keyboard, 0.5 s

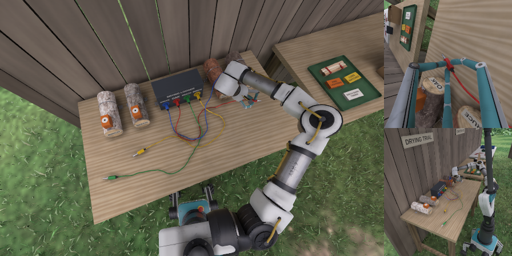R 342 778 468, 69 71 17, -71 70 -7, 14, tips 0 -11 198, 14 6 199, -13 5 199. Base. Camera 847, 0 93 36, 100 0 0

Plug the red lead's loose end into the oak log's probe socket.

> d5 r95 w14 i11 e13 j20 x14 middle 1 1 1
